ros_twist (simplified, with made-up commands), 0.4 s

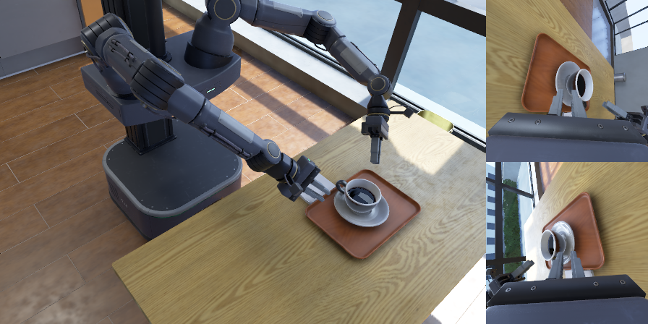R 668 64 103, 50 60 -62, -10 -67 -73, 14. L 677 295 104, 53 -58 -61, 2 -72 70, 15. Camera 1068 -629 945, -52 50 -69, 66 75 5

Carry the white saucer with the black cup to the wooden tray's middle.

finished: true
